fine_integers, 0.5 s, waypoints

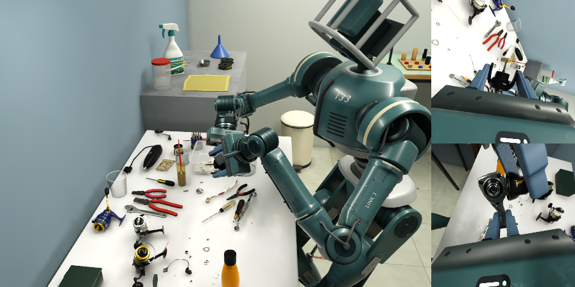R 444 -5 958, 22 70 -68, 96 -3 28, 13. L 480 32 1004, 43 -65 -62, -1 -70 72, 56. Base. Camera 691 967 1609, -19 -85 -49, -97 23 -2
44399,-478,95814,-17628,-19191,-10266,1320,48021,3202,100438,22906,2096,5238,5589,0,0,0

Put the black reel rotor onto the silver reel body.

45058,-634,95951,-18115,-18793,-10172,20,47908,3174,100478,22901,2071,5226,4639,5,-2,2
